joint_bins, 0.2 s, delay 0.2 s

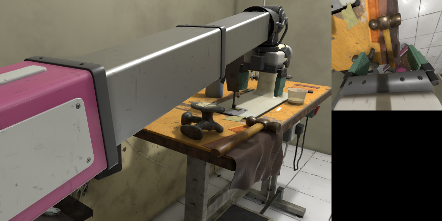R joints -49 98 257 246 0 -98 7, 610 786 138, 0 0 -100, 68 -74 0, 94. Camera 256 -7 319, 11 95 -29, 99 -10 2

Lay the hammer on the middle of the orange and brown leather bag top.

128 128 128 128 128 128 128 255
